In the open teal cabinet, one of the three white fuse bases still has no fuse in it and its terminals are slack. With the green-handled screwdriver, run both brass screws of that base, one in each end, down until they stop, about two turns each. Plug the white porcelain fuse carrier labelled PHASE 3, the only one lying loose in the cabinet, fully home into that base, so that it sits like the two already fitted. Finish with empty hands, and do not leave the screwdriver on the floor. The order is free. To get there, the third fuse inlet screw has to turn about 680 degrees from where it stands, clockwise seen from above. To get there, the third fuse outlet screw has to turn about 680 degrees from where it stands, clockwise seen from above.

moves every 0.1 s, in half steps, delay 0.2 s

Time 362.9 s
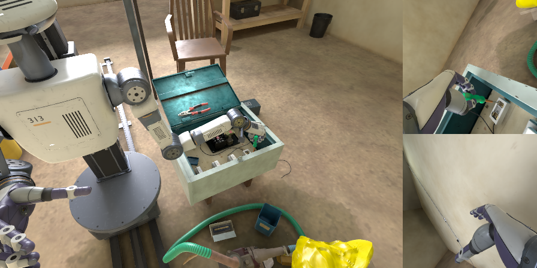C546 R448576281600499494494459409096t515488623i521606624m504606625r487607622l472604602e342542283 L570703434511596524401511503009t515467624i523446624m507440626r490457556l478459551e465677402

L526506491506498516500
L518504497504486510500
L510504500502472504500
L508504504500464500500t500491498i500501500m499508497
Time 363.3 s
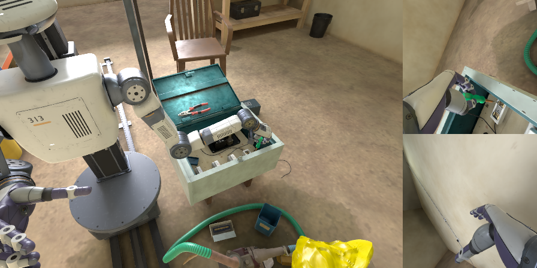C546 R448576281600499494494459409096t515488623i521606624m504606625r487607622l472604602e342542283 L576704432499596529400498502009t515467624i523446624m507440626r490457556l478459551e476673400

L506502506500462500500
L504502508500462500500
L502502508500464498500
L490498506500476492500
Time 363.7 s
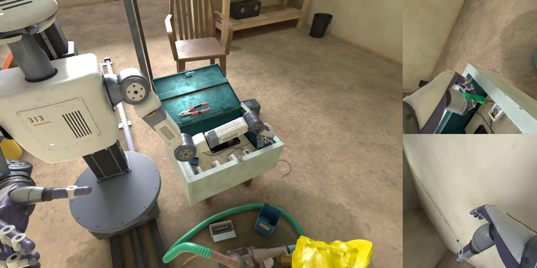C546 R448576281600499494494459409096t515488623i521606624m504606625r487607622l472604602e342542283 L577704433490596527403497477009t515467624i524445624m506440626r490457556l478459551e480671394

L476498501500492484500
L466498499501498480500
L464498499501500480500
L464500499501500480500
